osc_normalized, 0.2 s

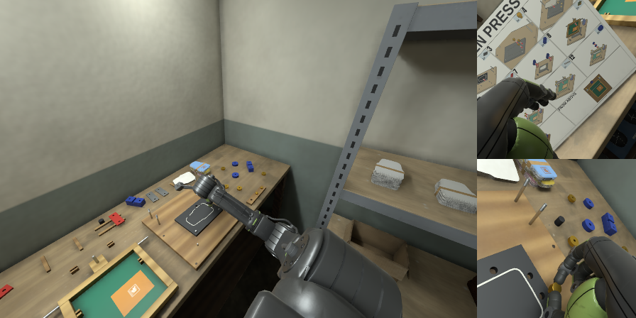R 493 -462 852, 3 -6 -100, 50 -86 6, 3, tips 18 34 106, 19 58 108, 6 45 63, -10 42 56, -22 41 51. L 332 358 969, -1 -1 -100, -91 42 0, 96, tips 15 12 123, 21 -106 124, 4 -106 125, -13 -107 122, -28 -104 102. Base. Head -54 31. Camera 74 -72 1418, 50 -69 -52, -81 -58 0

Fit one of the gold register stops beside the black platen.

[0.007, 0.006, -0.036, 0.000, 0.000, 0.000, 1.00, 0.000, 0.000, 0.000, 0.000, 0.000, 0.000, 0.000, 0.000, 0.000, 0.000, 0.000, 0.000, 0.000, 0.000, 0.000, 0.000, 0.000, 0.000, 0.000, 0.000, 0.000, -1.00, 0.000, 0.000, 0.000, 0.000, 0.000, 0.000, 0.000, 0.000, 0.000, 0.000, 0.000, 0.000, 0.000, 0.000, 0.000, 0.000, 0.000, 0.000, 0.000, 0.000]
